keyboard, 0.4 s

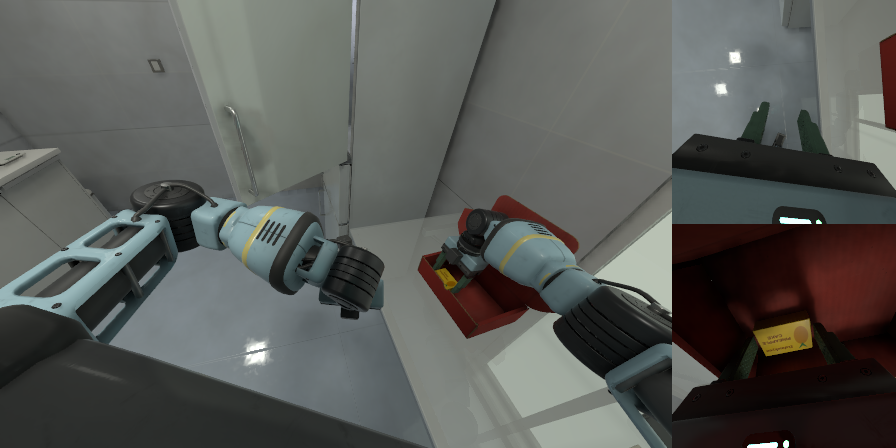R 337 567 416, -20 98 -6, 28 0 -96, 79. L 31 450 269, 3 92 39, 99 1 -10, 41. Base. Head 14 40. Camera 594, 0 65 76, 100 0 0

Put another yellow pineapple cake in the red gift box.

R> r35 s1
